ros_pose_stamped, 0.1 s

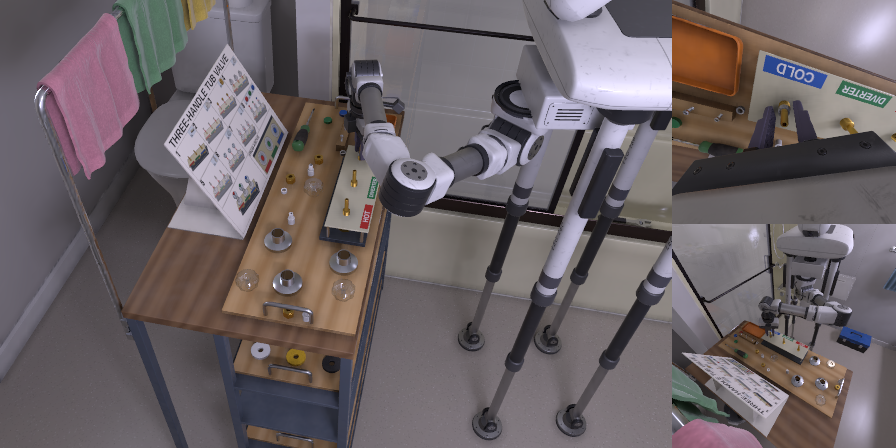R 573 -121 93, 0 0 -100, -31 95 0, 26. Camera 663 1103 1096, -2 -69 -72, -100 1 2
pose: {position: {x: 0.5730, y: -0.1212, z: 0.0930}, orientation: {x: 0.159, y: -0.987, z: -0.001, w: 0.000}}
gripper: {position: 0.0261}

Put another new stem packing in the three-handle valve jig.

pose: {position: {x: 0.5730, y: -0.1212, z: 0.0970}, orientation: {x: 0.159, y: -0.987, z: -0.001, w: 0.000}}
